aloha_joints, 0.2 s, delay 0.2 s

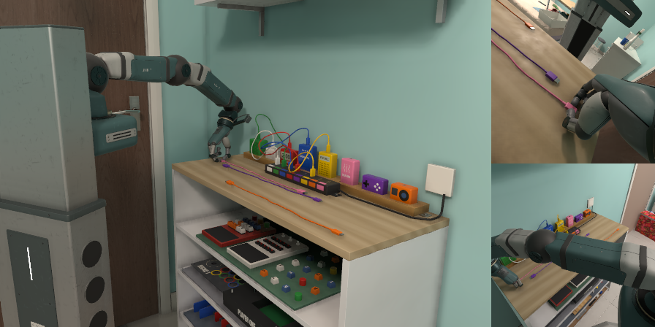R joints 8 83 36 97 -161, 607 -104 -3, -3 -19 -98, -92 39 -5, 2, tips 18 34 106, 19 57 108, 7 44 66. Torso joints 712. Base. Camera -772 -816 376, 89 39 -24, 41 -91 1
[0.143, 1.443, 0.630, 1.688, -2.811, 0.02, 0.018, 0.034, 0.106, 0.019, 0.057, 0.108, 0.007, 0.044, 0.066, 0.712, 0.000, 0.000, 0.000]

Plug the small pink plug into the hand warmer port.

[0.142, 1.402, 0.669, 1.689, -2.810, 0.00, 0.019, 0.041, 0.103, 0.020, 0.051, 0.104, 0.007, 0.045, 0.063, 0.712, 0.000, 0.000, 0.000]
